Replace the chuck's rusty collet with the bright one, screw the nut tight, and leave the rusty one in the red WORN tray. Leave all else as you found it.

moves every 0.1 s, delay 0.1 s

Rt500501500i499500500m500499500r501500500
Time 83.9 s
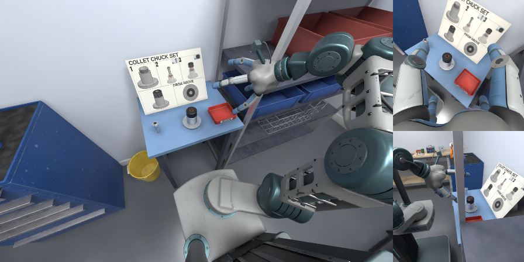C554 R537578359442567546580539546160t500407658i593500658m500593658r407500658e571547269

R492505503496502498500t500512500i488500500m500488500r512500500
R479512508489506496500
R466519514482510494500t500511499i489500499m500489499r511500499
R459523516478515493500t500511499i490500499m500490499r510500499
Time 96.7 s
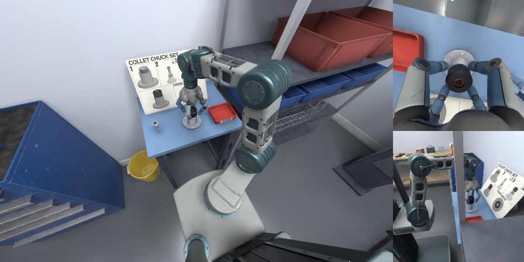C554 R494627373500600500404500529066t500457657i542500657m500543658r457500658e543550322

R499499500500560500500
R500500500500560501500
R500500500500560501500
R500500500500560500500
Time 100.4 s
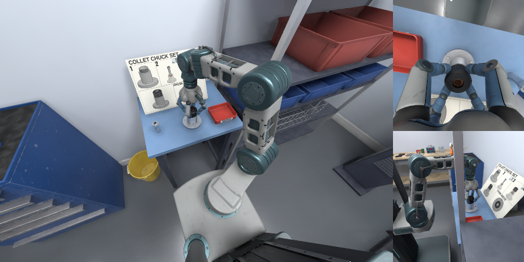C554 R494627373500600500400500509051t500465656i534500657m500534657r464500657e544551321

R501499500500440499500
R501499500500440500500
R501499500500440500500
R500499500501440500500
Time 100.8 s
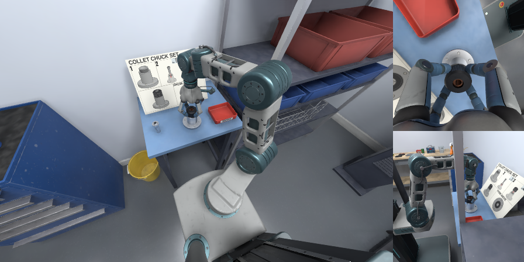C554 R494627373499600500431499428051t500465656i534500657m500534657r464500657e544550322

R500499500501440500500t500528487i459500476m499458475r544500475
R500499501501440500500t500514495i478500491m500478491r523500491
R500499501500440499500t500499500i501500500m500501500r499500500e500504500
R500499500500455500500t500498500i502500500m500502500r498500500
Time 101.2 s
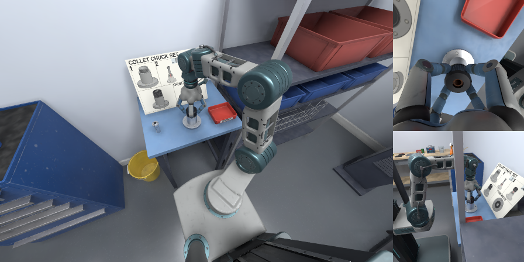C554 R494627373500600500513500401051t500464656i534500657m500535657r464500657e544550322

R500499500501479500500t500496500i504500500m500504500r496500500
R500500500501511500500
R500500500500540500500
R500500500500556500500i503500500m500503500r498500500
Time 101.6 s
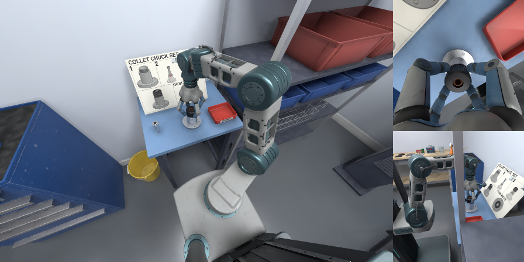C554 R494626373500600500544500410059t500460657i538500657m500539657r460500657e544551321

R500500500500560500500t500499500i503500500m500503500
R500500500500560500500t500498501
R500500500500560500500r499500500
R499500500500560500500
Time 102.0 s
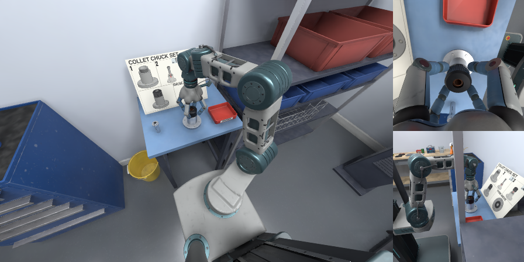C554 R494626373500600500461500408064t500459657i541500657m500542657r458500657e544550321

R500500500500560500500
R500500500500560500500i501500500
R500500500499560500500e501503501
R500500500499560500500
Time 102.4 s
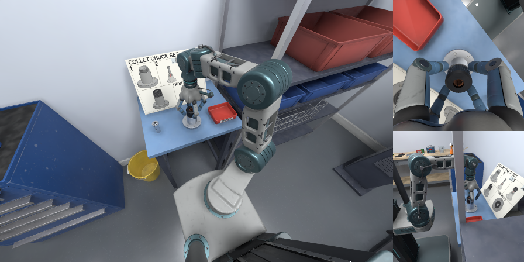C554 R494626373500600501404500473065t500458657i542500657m500542657r458500657e543550321

R501500500500560500500
R499500500500560500500
R500500500500560501500
R501500500500560501500
